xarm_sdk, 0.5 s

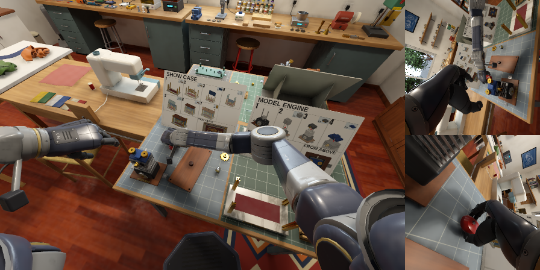R 588 114 19, 32 -19 -93, 50 86 0, 40, tips 15 19 125, 24 73 126, 6 74 126, -10 40 66, -22 39 60. L 372 269 321, 36 6 -93, -40 91 -10, 38, tips 15 -11 124, 15 -83 125, 6 -44 74, -10 -40 66, -22 -39 59. Base. Head -5 52. Camera 108 18 705, 61 -7 -79, -9 -100 2
right.set_servo_cartesian([587.7, 114.2, 18.5, 179.9, 21.9, 149.8])
right.set_gripper_position(352)
right.move_thumb(15.1, 19.1, 124.6)
right.move_index(23.6, 73.4, 125.7)
right.move_middle(6.3, 74.4, 125.8)
right.move_ring(-10.1, 40.0, 66.3)
right.move_little(-21.7, 39.1, 59.5)
left.set_servo_cartesian([372.4, 269.2, 321.5, -173.8, 20.7, -154.1])
left.set_gripper_position(333)
left.move_thumb(15.3, -10.7, 124.0)
left.move_index(15.0, -82.8, 125.4)
left.move_middle(5.7, -43.8, 73.9)
left.move_ring(-10.1, -40.2, 66.3)
left.move_little(-21.6, -39.4, 59.1)
base.move(0.0, 0.0, 0.0)
head.move(-5.3, 52.4)

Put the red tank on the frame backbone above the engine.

right.set_servo_cartesian([588.2, 113.8, 20.1, 180.0, 21.9, 149.8])
right.set_gripper_position(184)
right.move_thumb(17.2, 48.9, 116.0)
right.move_index(22.6, 57.6, 121.2)
right.move_middle(5.4, 58.6, 120.1)
right.move_ring(-10.1, 40.0, 61.0)
right.move_little(-20.5, 40.1, 56.0)
left.set_servo_cartesian([372.6, 269.2, 321.4, -173.8, 20.7, -154.1])
left.set_gripper_position(336)
left.move_thumb(15.3, -10.3, 123.9)
left.move_index(14.9, -82.9, 125.4)
left.move_middle(5.7, -43.8, 74.0)
left.move_little(-21.4, -39.4, 59.1)
base.move(-0.1, -0.2, 0.0)
